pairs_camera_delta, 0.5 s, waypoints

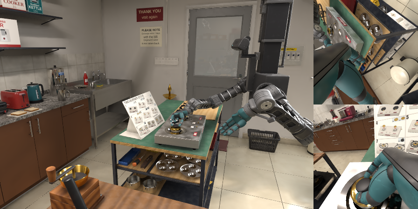R 132 141 1467, -20 81 -55, -96 -6 26, 23, tips 16 21 124, 15 72 125, 6 45 64, -10 42 56. L 333 135 1003, -75 66 1, -12 -13 -98, 96, tips 15 12 123, 21 -106 124, 4 -106 125, -13 -107 122. Base. Camera 1496, 0 -97 -26

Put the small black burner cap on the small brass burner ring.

R: position x=+2 y=-9 z=+4 rotation rx=+0.2 ry=+0.7 rz=+0.2 grip=+9 thumb thumb_x=+0 thumb_y=-6 thumb_z=+0 index index_x=+0 index_y=+7 index_z=+0 middle middle_x=+0 middle_y=-1 middle_z=+5 ring ring_x=+0 ring_y=-1 ring_z=+5 | L: position x=+0 y=+0 z=+0 | base forward=+0 left=+0 turn_left=+0.0
